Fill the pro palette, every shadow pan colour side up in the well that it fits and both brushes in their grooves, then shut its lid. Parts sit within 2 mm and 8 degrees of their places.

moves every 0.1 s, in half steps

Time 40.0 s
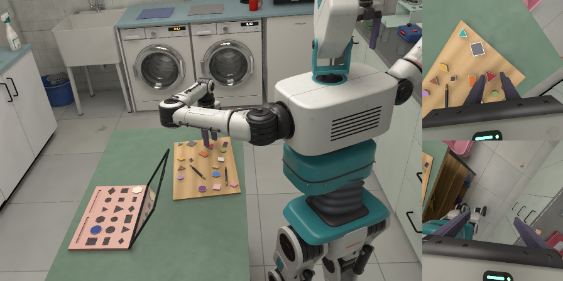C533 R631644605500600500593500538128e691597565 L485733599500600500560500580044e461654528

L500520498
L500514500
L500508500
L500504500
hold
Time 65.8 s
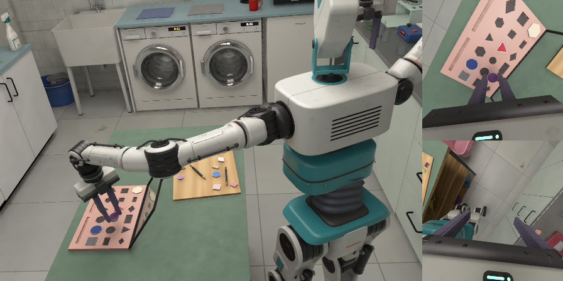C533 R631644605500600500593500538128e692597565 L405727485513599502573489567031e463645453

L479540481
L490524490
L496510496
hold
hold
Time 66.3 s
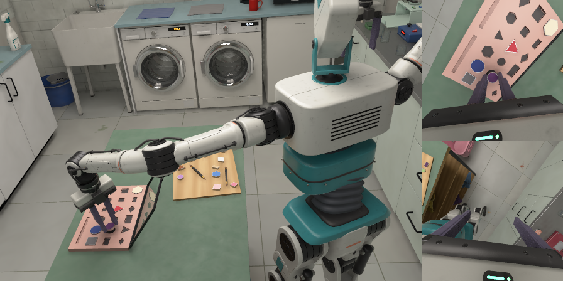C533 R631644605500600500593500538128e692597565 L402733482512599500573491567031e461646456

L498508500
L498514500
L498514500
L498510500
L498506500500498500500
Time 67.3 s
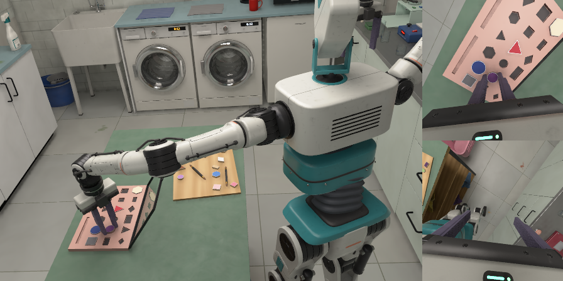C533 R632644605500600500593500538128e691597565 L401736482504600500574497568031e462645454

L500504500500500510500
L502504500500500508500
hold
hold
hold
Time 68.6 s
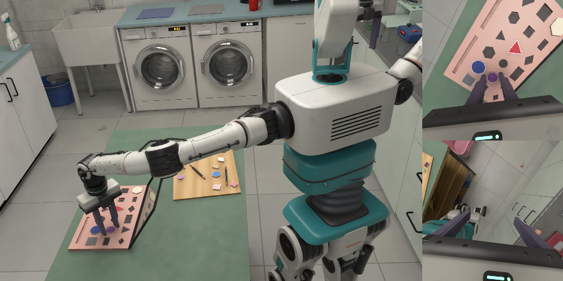C533 R631644605500600500593500538128e691597565 L401736482500600500574500568038e464643450

L500492502
L500482510
L503472530500502500500
L506468554498504500500
L511468578498506500500
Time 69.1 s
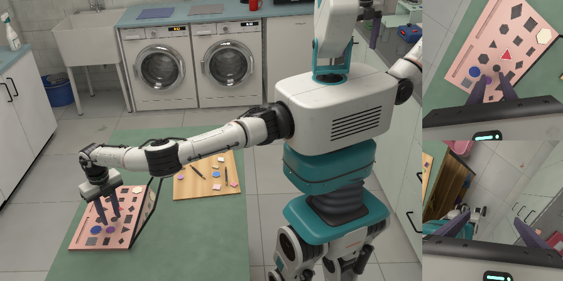C533 R631644605500600500593500538128e691597565 L402730491500600499575501566038e464643451

L516470591498506500500
L520470595498506500500
L524472595498508500500
L528476595498510500500
L532478595498512500500
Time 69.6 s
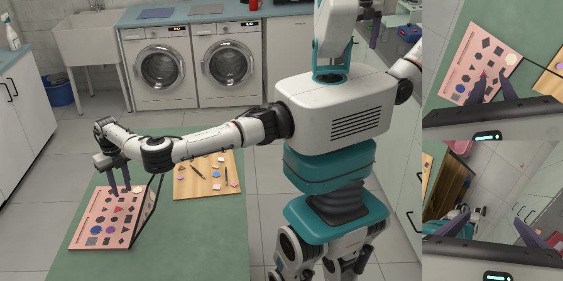C533 R631644605500600500593500538128e691597565 L409722517499600497580502560038e458647461

L536480592498512500500
L542480592498512500500
L550484588500514498500
L556488584500516498500
L564492579498518500500
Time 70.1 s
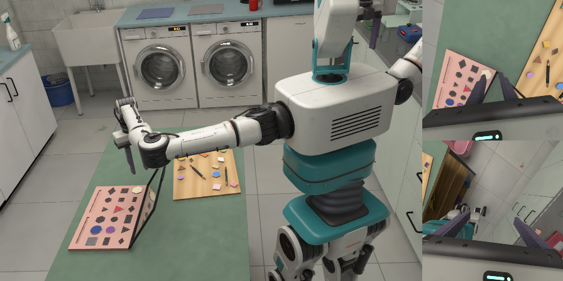C533 R631644605500600500593500538128e691597565 L422718541499600496587503549038e454652474

L571494573498520500500e490506544
L581500560498522498500e494504534
L588504548500524498500e495502528
L594510536500526498500
L599514524500526498500
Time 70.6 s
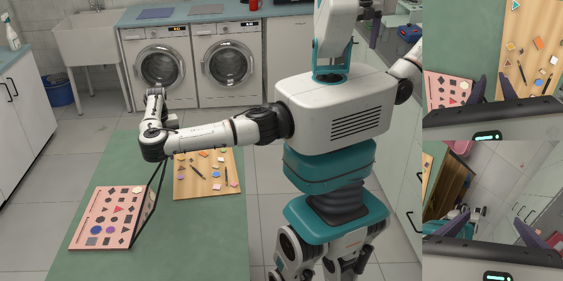C533 R631644605500600500593500538128e691597565 L446719555498600495596503528038e453653483

L601518512500524496500
L600520502502524496500
L602522493504524496500
L602522487504522498500
L599524484504522498500
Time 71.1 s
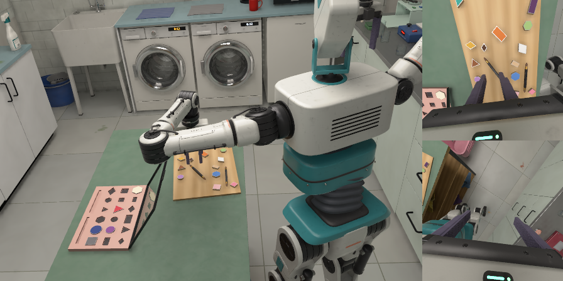C533 R631644605500600500593500538128e691597565 L473725554498600498600502506038e453655483

L595524484504520496500
L581524484502514496500
L563522487502510498500
L540518492502506498500
L518512497502504498500
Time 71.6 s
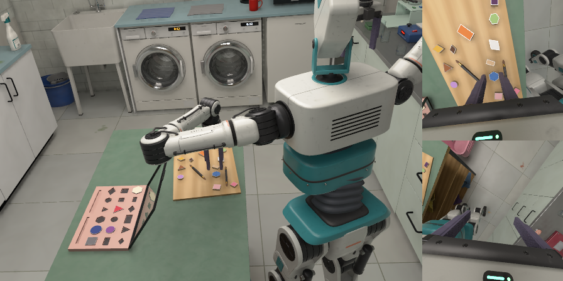C533 R631644605500600500593500538128e691597565 L490730550499600500600501495038e453658486

L506506498
hold
L500500500
hold
L500502500
L500512494
L500520490
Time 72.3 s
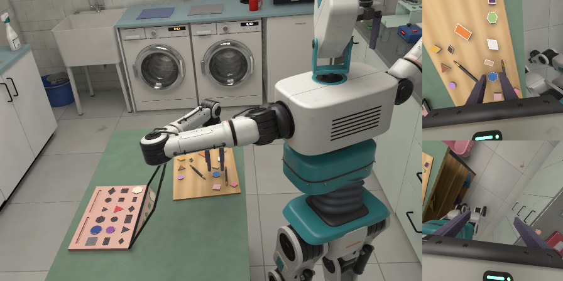C533 R631644605500600500593500538128e692597565 L491732550500600500600500495038e453658485

L500522492
L500518496
L500514500
L500510500
hold
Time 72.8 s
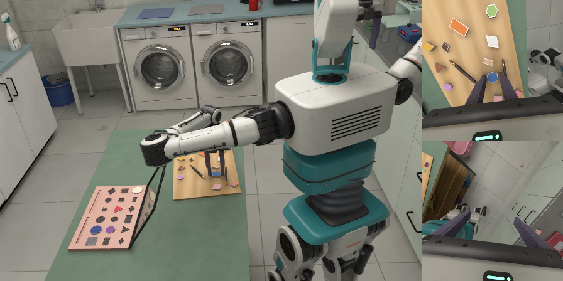C533 R631644605500600500593500538128e692597565 L491736549500600500600500495038e453659484

hold
hold
L500500500500500500462
hold
hold
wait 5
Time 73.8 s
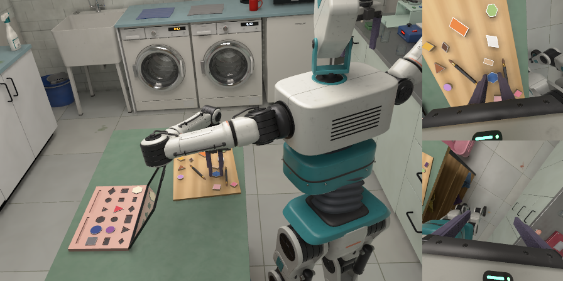C533 R631644605500600500593500538128e692597565 L491736549500600500600500495029e453659484

L498488500
L492478502
L470470505498500502500
L444466511496500502500
L419466514494500502500
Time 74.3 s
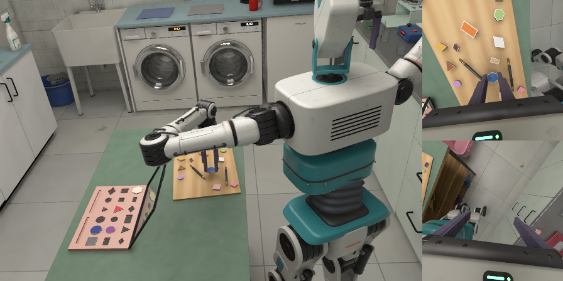C533 R631644605500600500593500538128e692597565 L484730550499600499600501495029e453657483

L403470516492500504500e498484502
L397474517492500506500
L397476515492500508500
L394478511494500508500
L392478507494500506500
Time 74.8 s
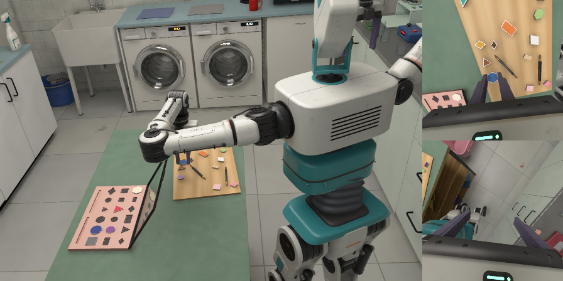C533 R631644605500600500593500538128e692597565 L457723554495600492600505494029e452655484

L392482499494500506500
L393484489494500506500
L397490475
L400496460496500504500
L407502446
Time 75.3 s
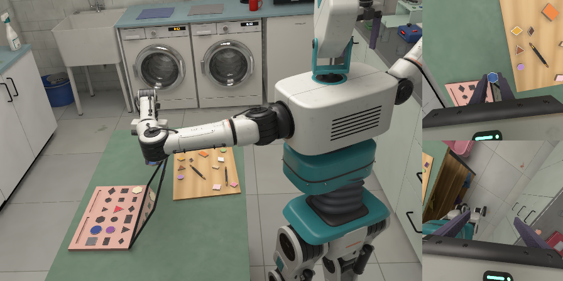C533 R631644605500600500593500538128e692597565 L428719549493599488600507494029e452654485

L415506436
L423510425
L428514419
L436518417
L440518415502498500500
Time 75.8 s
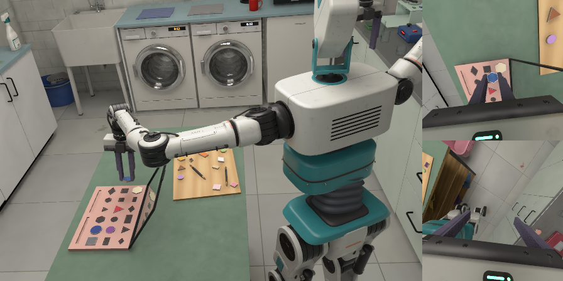C533 R631644605500600500593500538128e692597565 L408723529492599487600507494029e454652475

L444520412
L448522410502500500500
L452524408502500500500
L454524410502500500500
L461522424
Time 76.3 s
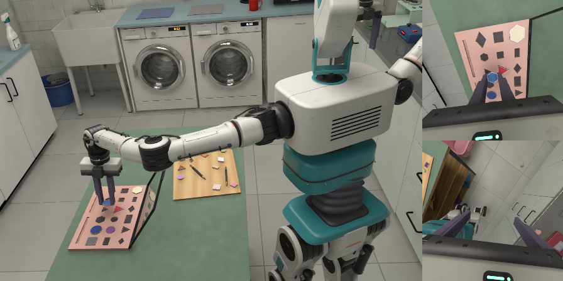C533 R631644605500600500593500538128e692597565 L393729504493599490600506495029e456650466

L469520441500500500500
L482516461
L491512480
hold
hold
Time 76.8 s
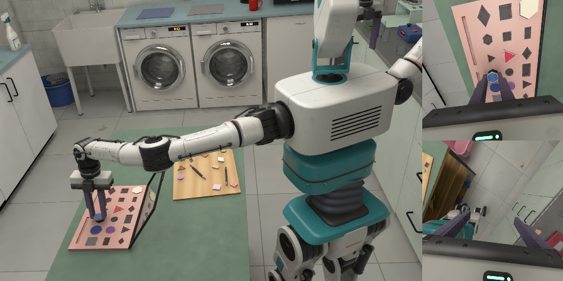C533 R631644605500600500593500538128e692597565 L389733495493599490600506495029e457650465

L500500500
hold
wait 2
L500506500
L502514502
L502514502
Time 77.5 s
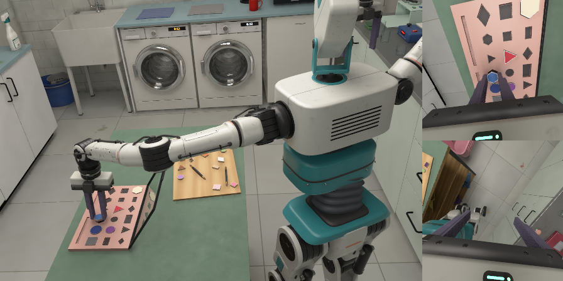C533 R631644605500600500593500538128e692597565 L389734495493599490600506495029e457650465

L500508502
L500504502
L502504504502500500500
L502502504504500498500
L502502502508500496500
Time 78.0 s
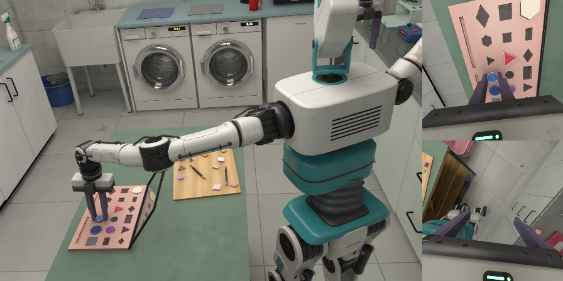C533 R631644605500600500593500538128e692597565 L389736496494599491600506495029e456650466

L500504500512500493500
L500504500512500491500
L500504500508500494500
L500502500506500498500
hold
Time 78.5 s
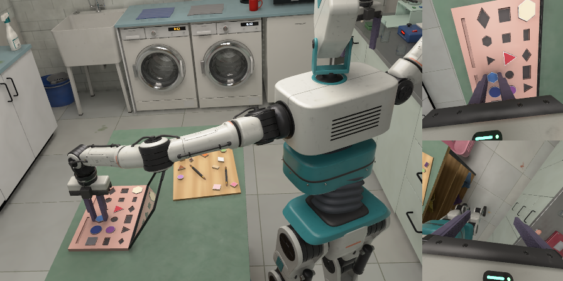C533 R631644605500600500593500538128e692597565 L389736496500600500600500495029e456651466

hold
L500502500500500498510
L500502500500500498506
hold
hold
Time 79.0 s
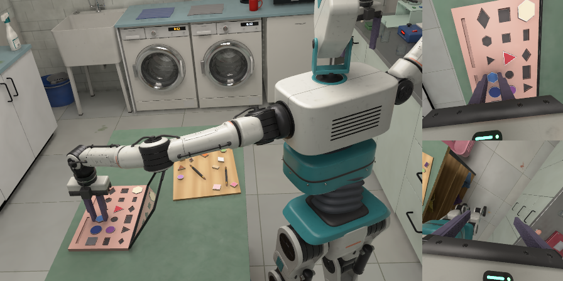C533 R631644605500600500593500538128e692597565 L389736496500600500600500495032e456651467

hold
hold
hold
hold
L500490500
L502478506
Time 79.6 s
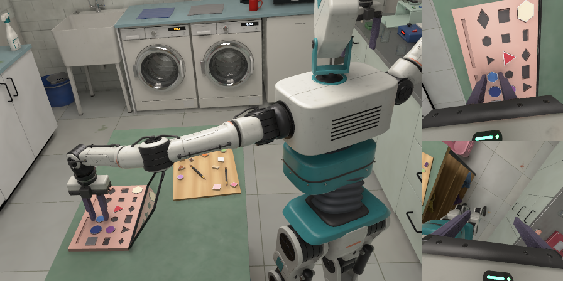C533 R631644605500600500593500538128e692597565 L389735496500600500600500495035e456651467

L513468523500494500500
L526462547500488500500
L535464568500484500500
L542470584502478500500
L548478594502474500500
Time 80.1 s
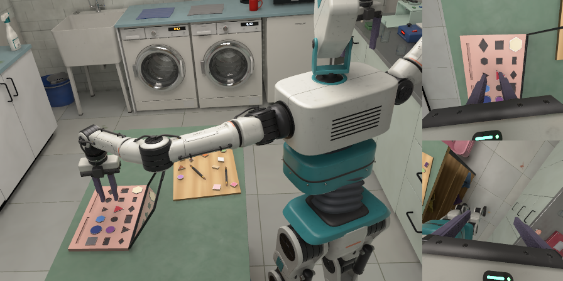C533 R631644605500600500593500538128e691597565 L398726513499600501599501510035e457649465

L550482594500472500500
L554488592500472498500
L558492589502470498500
L564494587502468500500
L568498581500468498500
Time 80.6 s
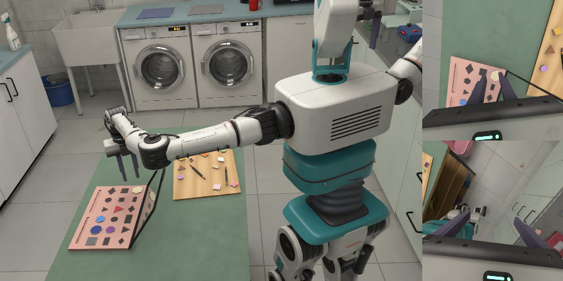C533 R631644605500600500593500538128e691597565 L414723537499600501593501537035e455652472

L574502577500470498500
L577504573502470498500
L583508566500470498500
L589510560500470498500
L591514554500472500500e495508532
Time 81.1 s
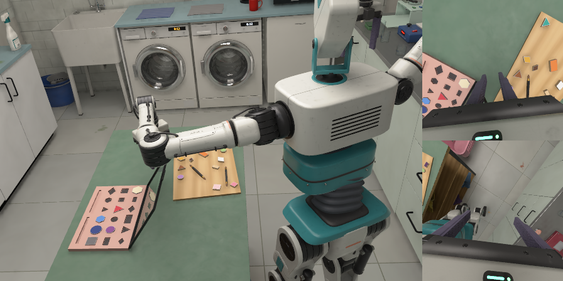C533 R631644605500600500593500538128e691597565 L437725555499600500579500562035e453656481

L590518548500474498500
L578520539500478498500
L561522525500484498500
L539520514500492498500
L518514507500496498500
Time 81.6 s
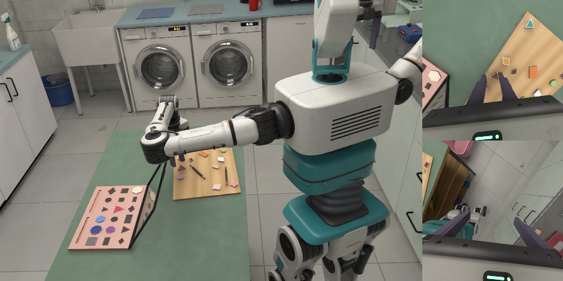C533 R631644605500600500593500538128e691597565 L453730563500600500569500573035e453659488

L506508502
hold
hold
hold
hold
L504510496
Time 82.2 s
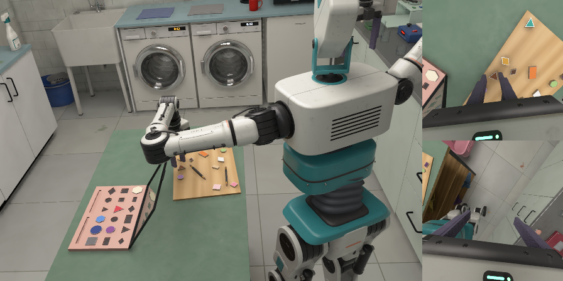C533 R631644605500600500593500538128e692597565 L454731563500600500568500573035e453659488

L508520494
L506522496
L500518500
L500512500
L500508500
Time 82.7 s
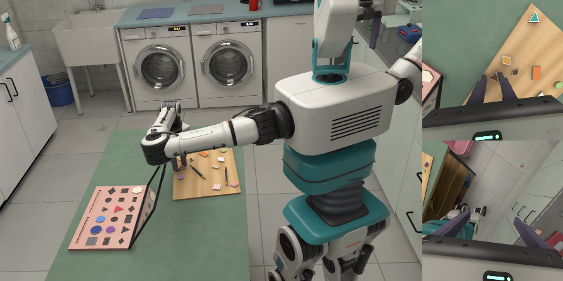C533 R631644605500600500593500538128e692597565 L454736562500600500568500573035e453660487

L500504500
hold
hold
L500500500500500500465
hold
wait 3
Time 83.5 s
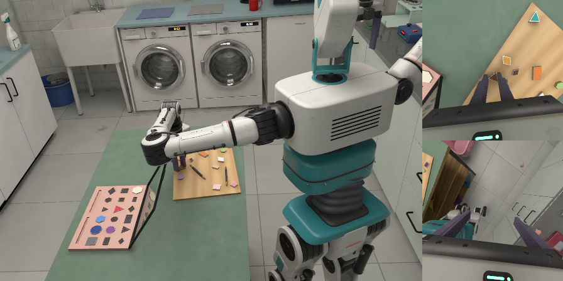C533 R631644605500600500593500538128e692597565 L454736562500600500568500573026e453660487

hold
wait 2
L498490500
L492478498
L474470493
L451468484498498502500
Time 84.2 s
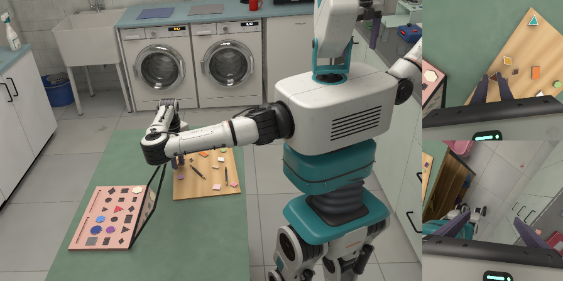C533 R631644605500600500593500538128e692597565 L452732561500600500568500573026e453659486

L429470475496498502500
L416470466496496502500
L414472454496496502500
L417476446494494502500
L425480435494492502500
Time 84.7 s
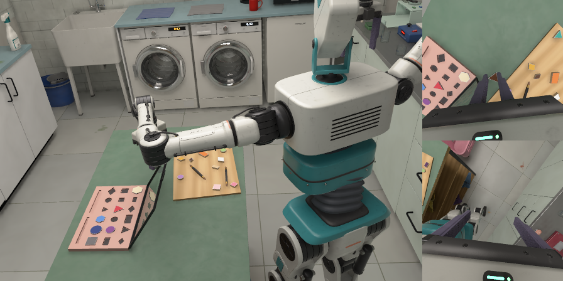C533 R631644605500600500593500538128e692597565 L430724551499600496565503576026e453656482

L435482427492492502500
L446490416494492502500
L460496408496492500500
L472504403496492498500
L480510403498492498500
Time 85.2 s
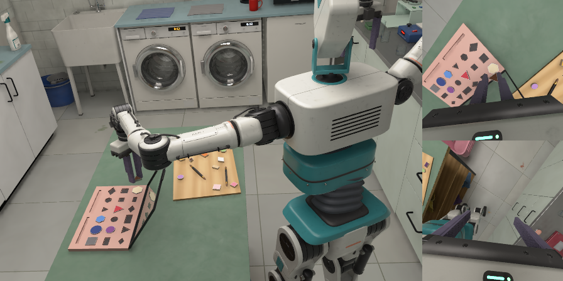C533 R631644605500600500593500538128e692597565 L417722528500600492560507580026e455650469

L486514401498492498500
L490516400500494496500e525474439
L494518402
L494518404500496498500
L494520402500496498500
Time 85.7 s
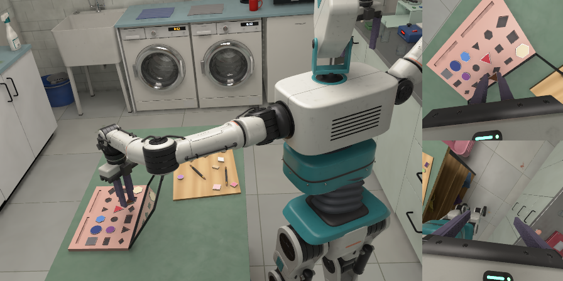C533 R631644605500600500593500538128e692597565 L414727501502600491556506583026e462643453

L496520404
L496520418500498498500
L497518438
L498514460
L499508478500500500500
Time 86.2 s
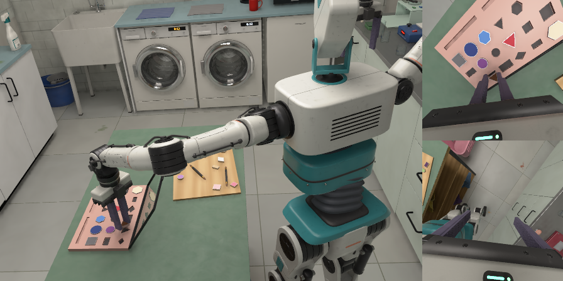C533 R631644605500600500593500538128e692597565 L413732481504600492554505584026e468639446

L500504492
hold
hold
L500508502
L500514502
